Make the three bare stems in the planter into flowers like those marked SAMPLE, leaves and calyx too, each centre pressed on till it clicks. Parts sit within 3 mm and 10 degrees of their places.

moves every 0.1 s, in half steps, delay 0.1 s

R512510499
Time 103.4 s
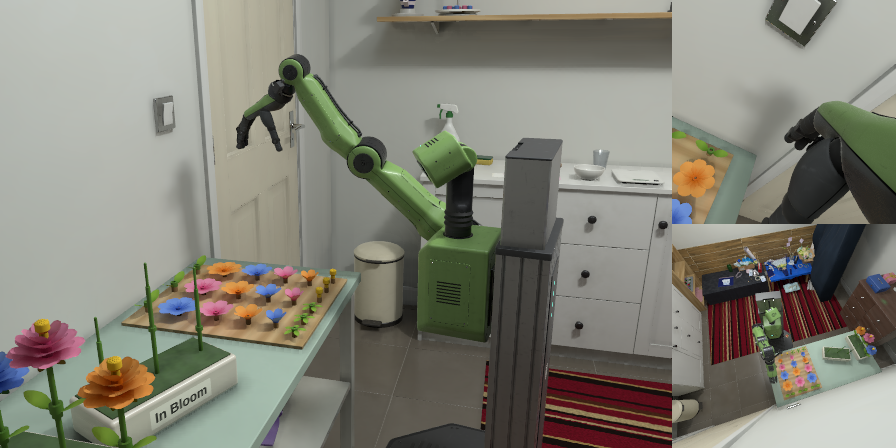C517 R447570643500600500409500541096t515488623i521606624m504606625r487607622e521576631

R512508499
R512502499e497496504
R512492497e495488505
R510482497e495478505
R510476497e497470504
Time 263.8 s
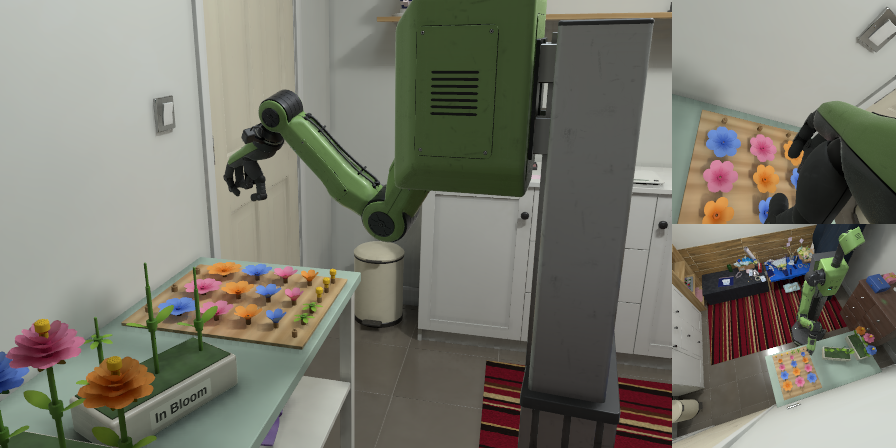C517 R454583560500600503429498571026t516518607i516575608m506544574r490540566e531581526

R506498503 B499500478
B499500491
R504498501
hold
hold
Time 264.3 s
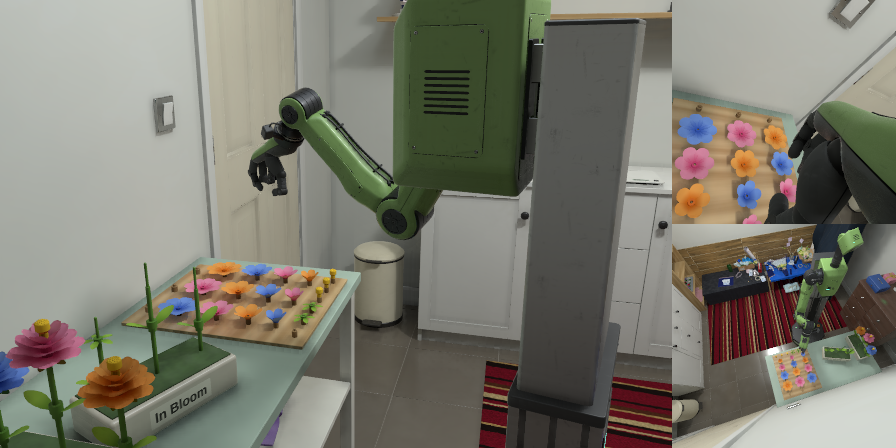C517 R461583566500600503433498575026t516518607i516575608m506544574r490540566e535581527

hold
R511508507t500499500i500501500 B500500500
R511518509502500500500
R513534508
R513548508500502502500
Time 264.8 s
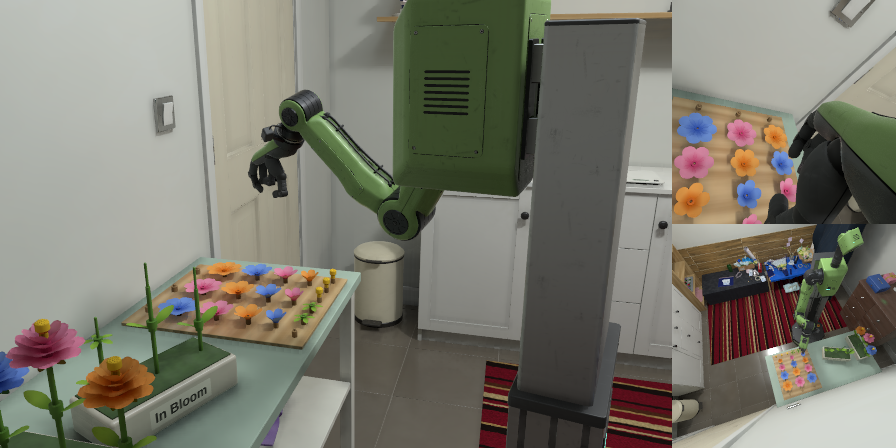C517 R461585567500600503433498575027t516518607i516576608m506544574r490540566e537582526

R517564506498504502500
R519576506499504504500
R525586503497504504500
R528592501497506504500
R534594498
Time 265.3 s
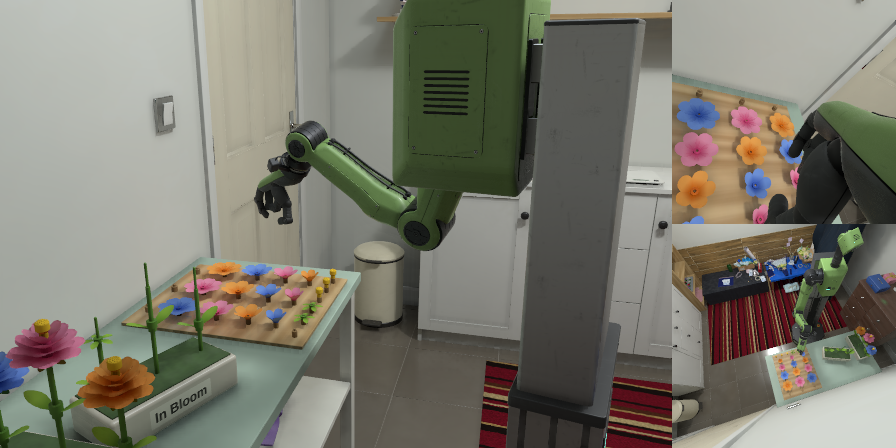C517 R465604567498600502436498577027t516517607i516576608m506544574r490540566e549587521

R540596495496504502500
R543594493497504504500
R545590490497504504500
R547584488497504504500
R547576486497504504500
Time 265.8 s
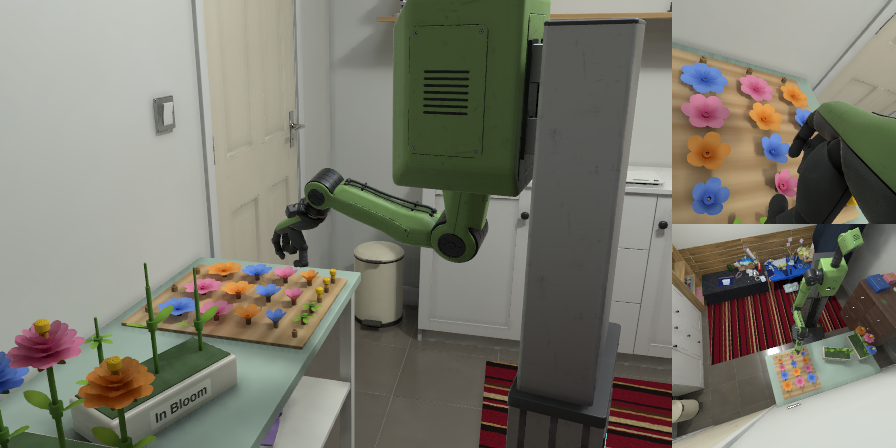C517 R474628565496600499439499579027t516517607i516576608m506544574r490540566e563590515

R543564487496504502500
R537550487
R527536491498502502500
R521526493
R512512497
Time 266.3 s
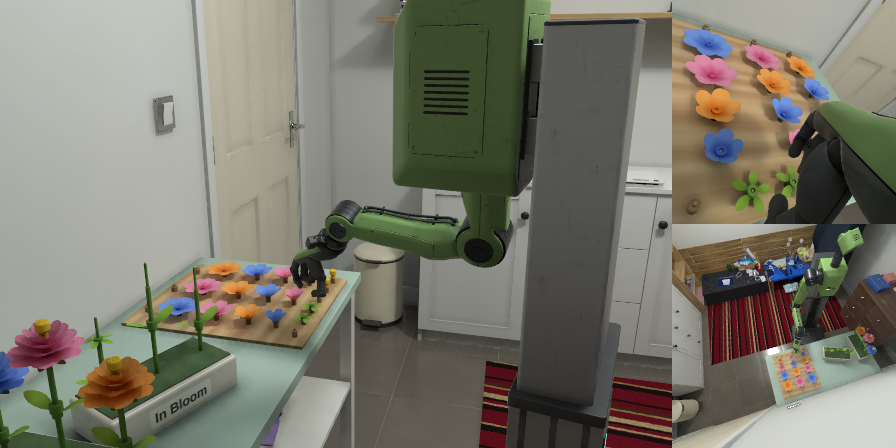C517 R482641562493600496441499581027t516517607i516576608m506544574r490540566e571590512

hold
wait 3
R502500498
R500502496
R500502496500500500500
hold
